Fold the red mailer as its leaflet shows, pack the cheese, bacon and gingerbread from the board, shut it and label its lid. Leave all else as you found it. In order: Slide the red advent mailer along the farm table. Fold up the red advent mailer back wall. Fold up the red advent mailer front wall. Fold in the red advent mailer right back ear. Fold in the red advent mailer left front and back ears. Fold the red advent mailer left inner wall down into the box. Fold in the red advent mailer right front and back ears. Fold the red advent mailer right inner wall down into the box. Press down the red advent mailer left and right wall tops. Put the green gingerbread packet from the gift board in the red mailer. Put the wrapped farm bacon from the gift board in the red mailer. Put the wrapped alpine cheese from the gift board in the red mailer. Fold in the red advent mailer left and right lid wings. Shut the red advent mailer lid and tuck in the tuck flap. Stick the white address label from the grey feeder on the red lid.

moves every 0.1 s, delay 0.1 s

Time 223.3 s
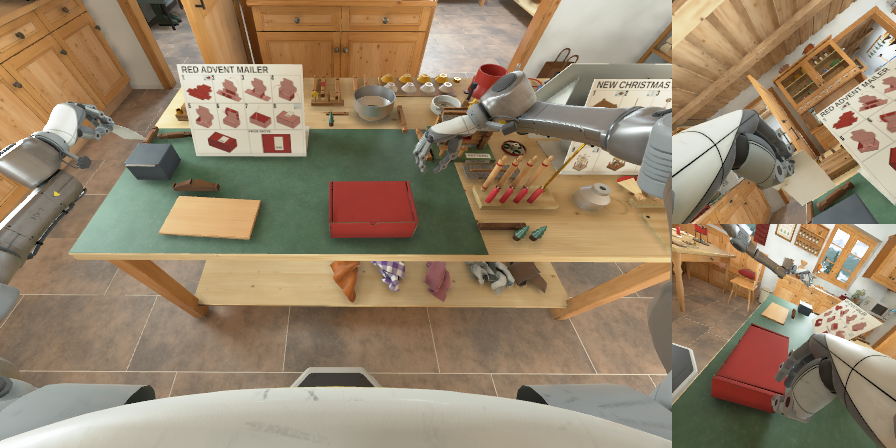C554 R567620383488597481402491518020t516533634i525569636m506569635r489570632e620550312 L343605413502567574498574433000t518454633i525443635m506442635r489450630e365587276 E500554

L556499486t497486495
L555500487501500500500t497486495
L555501487t497486494
L555501488t497486494
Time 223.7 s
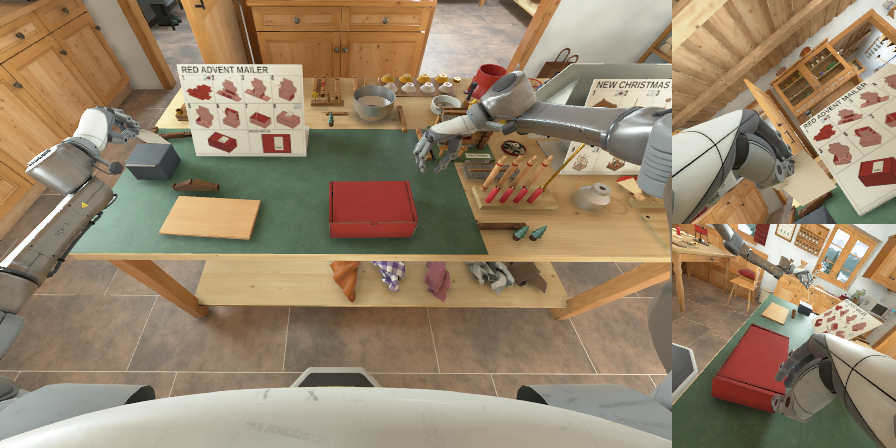C554 R567620383488597481402491518020t516533634i525569636m506569635r489570632e620550312 L361605409502567574498574433000t518454633i525443635m506442635r489450630e366596267 E500554

L555501488500500500500t497486494e512518495
L555501488t497486494e513517497
L555500487501500499500t497486494e515518499
L555500487t496486494e517518501
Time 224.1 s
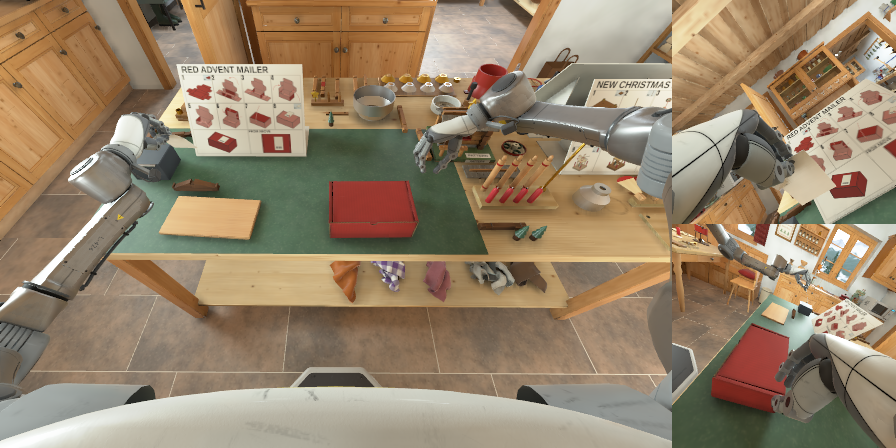C554 R567620383488597481402491518020t516533634i525569636m506569635r489570632e619550312 L387606403501567575499575433000t518454633i525443635m506442635r489450630e371605263 E500554

L556501487t496486494e519518503
L555501488500500500500t496486495m500507497e521518505
L555501488t496486495e523519506
L554500488501500500500t496486495e525519507
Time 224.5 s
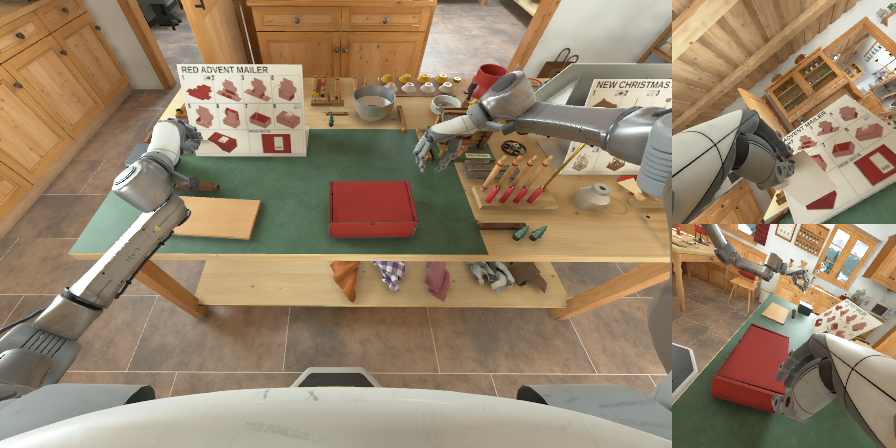C554 R567620383488597481402491518020t516533634i525569636m506569635r489570632e619550312 L407606398501566575500575434000t518455633i525444635m506442635r489450630e379613263 E500554

L554500487t496484494r500501500e527518508
L555501487t496484494i497511496e530518509
L555501488t496484494e532517510
L555500488t496484494e535517510
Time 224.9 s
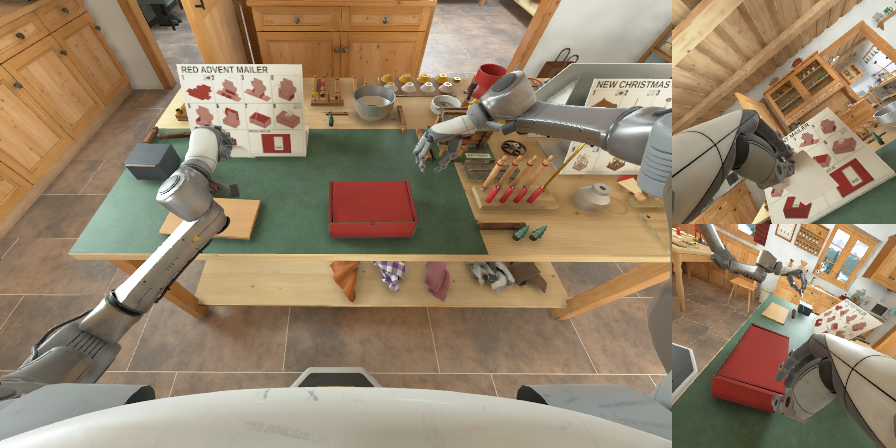C554 R567620383488597481402491518020t516533634i525569636m506569635r489570632e619550312 L432607392501565576500576435000t518455633i525444635m506443635r489450630e390621265 E500554

L554500487501500500500t496484493e536516509
L554501487t496484493e538515509
L554501488t496484493e539513509
L553501488500500499500t496484493e541511508
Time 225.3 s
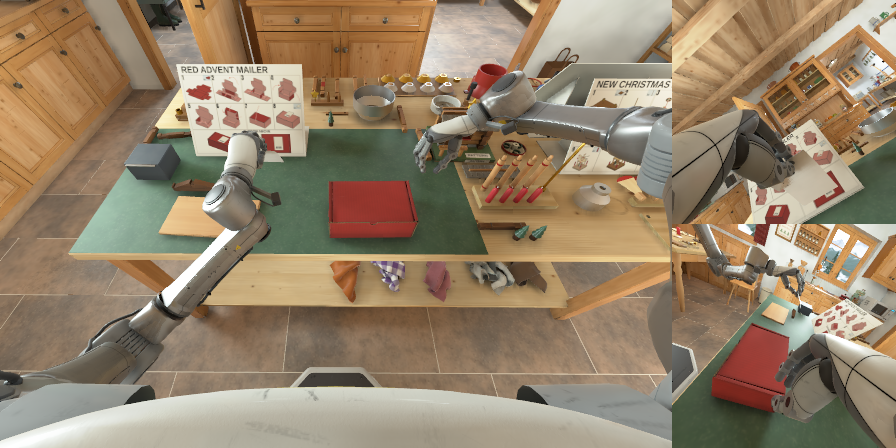C554 R567620383488597481402491518020t516533634i525569636m506569635r489570632e619550312 L453607388501565576500576435000t518455633i525444635m506443635r489451630e405628268 E500554

L553501487t496484493e541510507
L553501487t495484494e542508506
L554501487500500500500t495484494e540505508
L554500487t495484494e528498518
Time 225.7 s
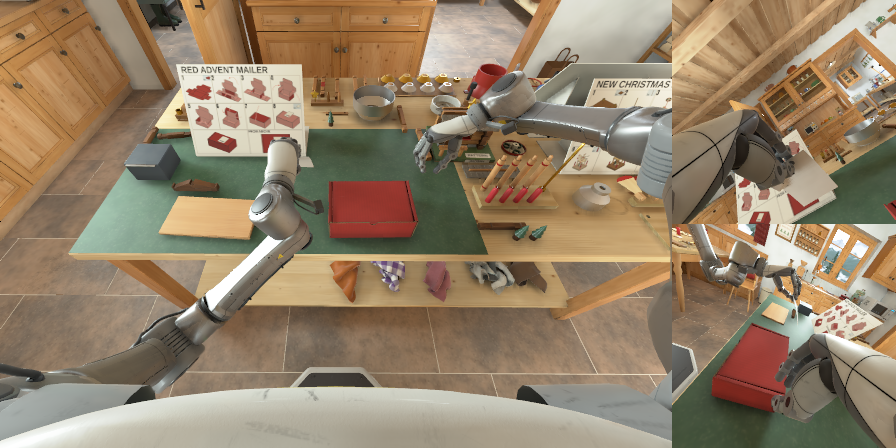C554 R567620383488597481402491518020t516533634i525569636m506569635r489570632e619550312 L475608382501564576501576436000t518456633i524445635m506443635r489451630e422632270 E500554

L554500487501500500500t495484493e516490529
L552501488t495484493e514486534
L552502488t495484493e526489526
L553503489t495484494e538495514
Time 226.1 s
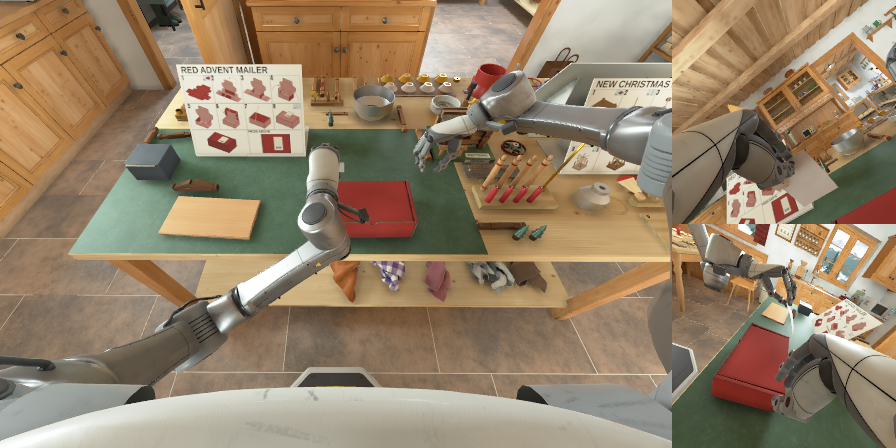C554 R567620383488597481402491518020t516533634i525569636m506569635r489570632e619550312 L498609377500564577501577436000t518456633i524445635m506443635r489451630e431630280 E500554

L552504490500500499500t495484494e543496506
L550507492t495484494e542495505
L548512495t494484493e538493506
L537512498t494484493e527492510
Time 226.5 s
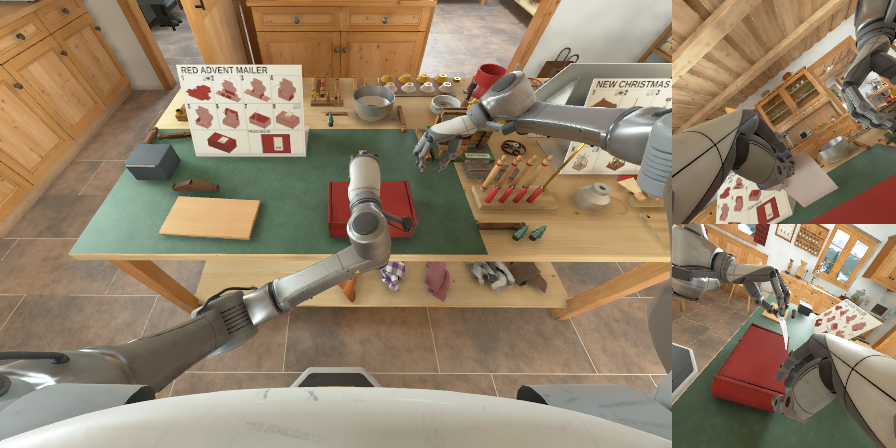C554 R567620383488597481402491518020t516533634i525569636m506569635r489570632e619550312 L523611373500563578502577437000t518456633i524445635m506443635r489451630e448628283 E500554

L518505499t494484493e512494508
Lt494484494i498510496
Lt494484494
L498499498t494484494
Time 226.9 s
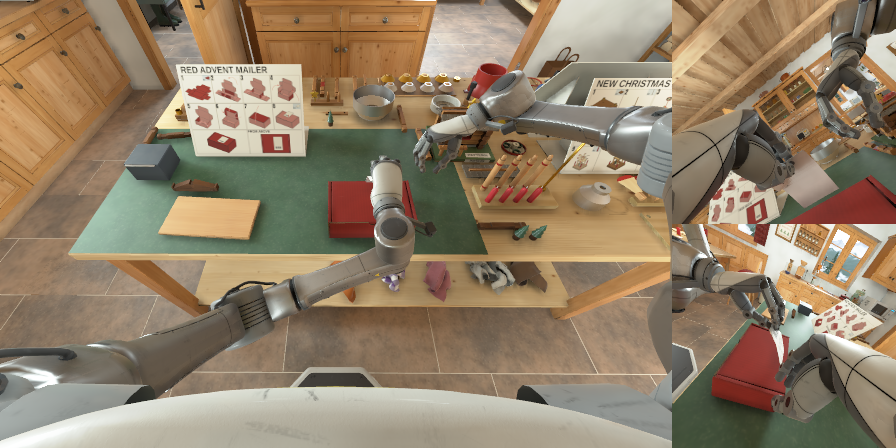C554 R567620383488597481402491518020t516533634i525569636m506569635r489570632e618550312 L533614372500563578502577437000t518456633i524445635m506443635r489451630e454626285 E500554

Lt494484493
Lt494484493
Lt493484493
Lt493484493
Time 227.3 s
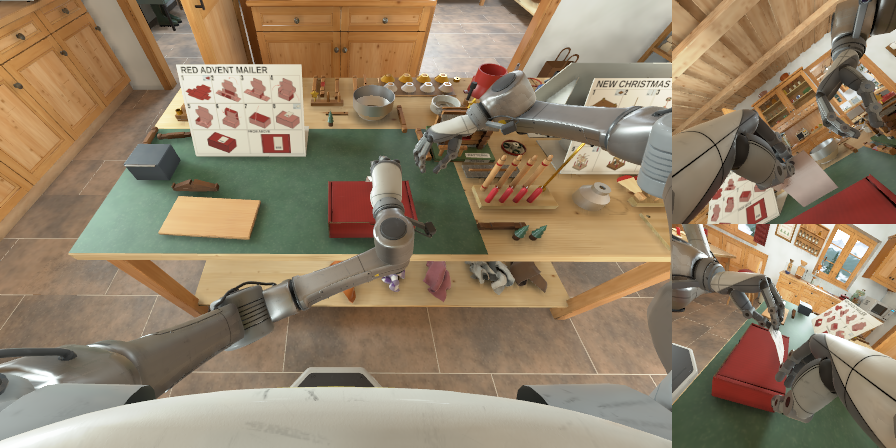C554 R567620383488597481402491518020t516533634i525569636m506569635r489570632e619550312 L533614372500563577502577437000t518456633i524445635m506443635r489451630e454626285 E500554

L497499500t493484493
Lt493484493
Lt493484494
Lt493484494
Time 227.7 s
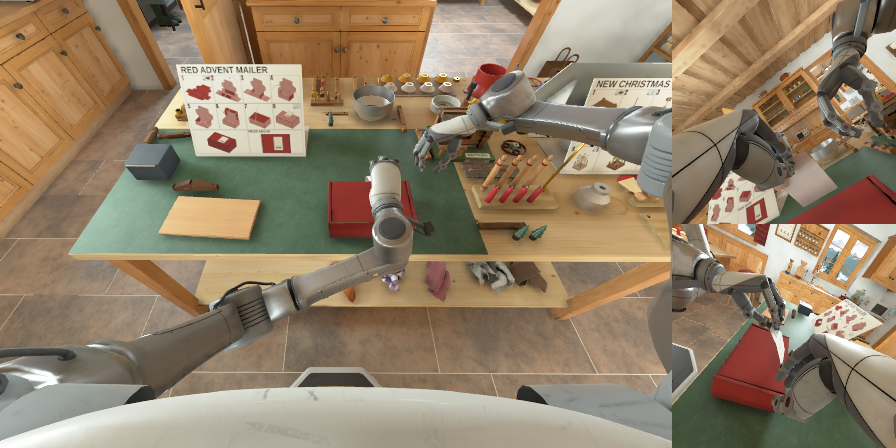C554 R567620383488597481402491518020t516533634i525569636m506569635r489570632e619550312 L532614372500563577502577437000t518456633i524445635m506444635r489451630e454626285 E500554

Lt493484493
L499500499t493483493
L499507497501499501500t493483493
R498499498 L500516494501498501500t493484493e499499501
R483504497503497496500 L500521489503498500500t493484493e495498504
R465510496506494490500 L500521483504499500500t493484493e492501501
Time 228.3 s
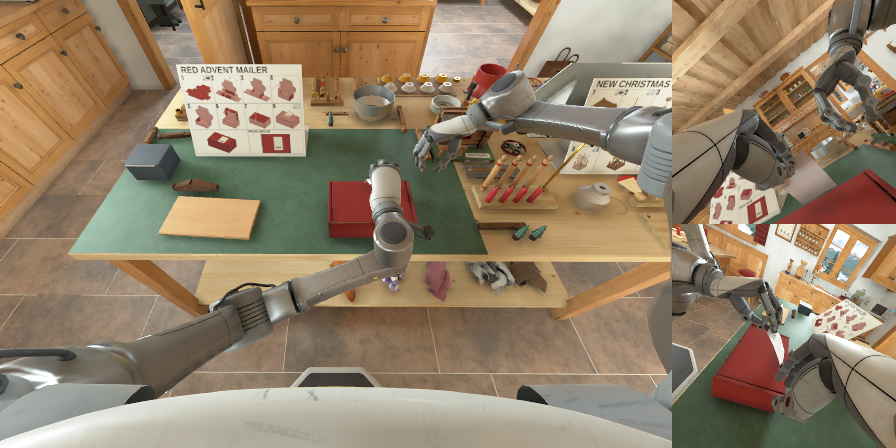C554 R567620383488597481402491518020t516533634i525569636m506569635r489570632e619550312 L532618371499563578502578437000t518456633i524445635m506444635r489451630e454626285 E500554

R452513495507492487500 L498523481505499500500t493484494e494505494
R449513495508492486500 L498525482506500500500t493484494e496506491
R451513495508492487500 L499526484507500500500t493484494e497504492
R454514495508492488500 L500525487508500500500t493483493
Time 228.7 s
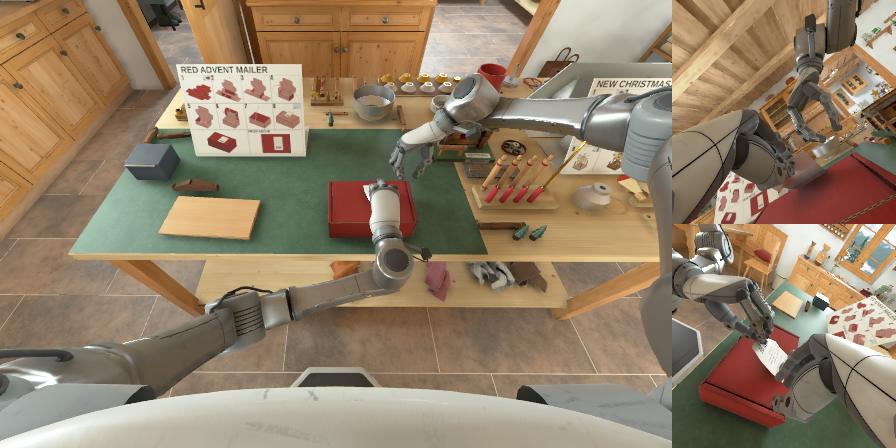C554 R551626382506599490401507508020t516533634i525569636m506569635r489570632e611546318 L533627365498557582503582443000t518456633i524445635m506444635r489451630e451628283 E500554

R465518493507494491500 L500517492506500500500t493483493
R479522492504497494500 L499507496t493483493
R491519493502498497500 Lt493484493
R497514497 Lt493484493r500502499
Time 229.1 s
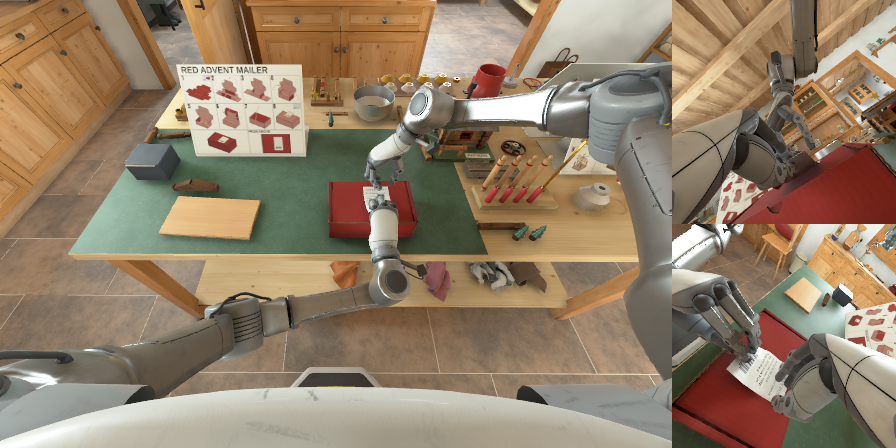C554 R538632381519598499402519501020t516533634i525569636m506569635r489570632e601544324 L533635361498549587503587451000t518456633i524445635m506444635r489450631e451629281 E500554

R499509499 Lt493484494
R499508499 Lt493484494i498509496
R500508499 Lt493484494
Ri500504501 Lt493483494
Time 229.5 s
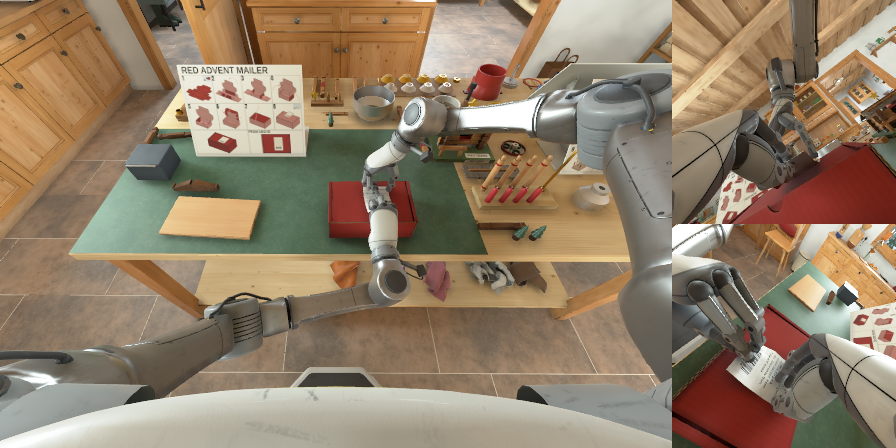C554 R536638381520598500402520500018t516533634i525566635m506568634r489570632e600547325 L533635362498550587503587450000t518456633i524445635m506444635r489450631e450629281 E500554

Lt493484493
Ri500506502m501503502 Lt493484493
Ri500507502m501504502 Lt495486495m500505498r500502499
R502505500496500499500i500508502 L499498501t497494498i500503499m500502499r500501500
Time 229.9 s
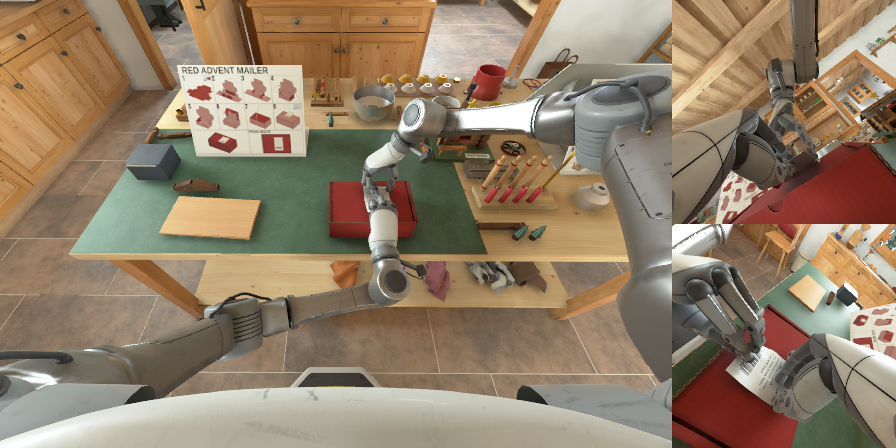C554 R536638381520598500402520500016t516533634i525565634m506566634r489570632e600547325 L533635362498550587503587450000t518456633i524445635m506444635r489450631e451629282 E500554

R502504501491500499500i500509503m501505503 L500497501t500500501i500499500m500499500r500499500
R502503503486501499500i500509503 L500496502t500501500
R501504503483501499500 L500496502i500499500m500499500r500498500
R501505503482500499500m500505503 L500495503495500500500t500501500i500499500m500499500
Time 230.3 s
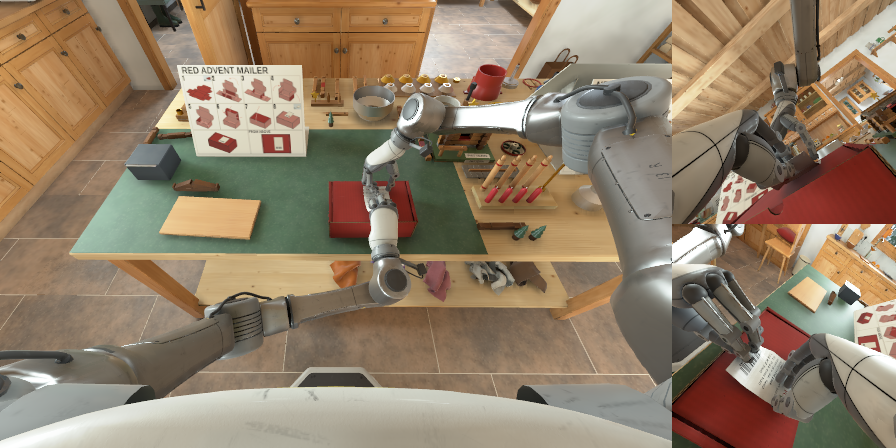C554 R536637382520597489402520498019t516533634i524568636m507567634r489569631e595550327 L533634362498550587503587450000t517457634i524443635m507443635r489449631e451629282 E500554

R501505502482500499500i501504501 L500495504489500500500t500502500i500497500m500497500r500497500
R502506500487500498500i501500500m500507503 L500495505486500500500t499507500i500493500m500493500r500493500
R502508498i500496499 L500496506485500500500t498512500i500489500m500490500r500485501
Ri500495498r499504503 L500496506485500500500t497517499i500487500m500488500r500482501
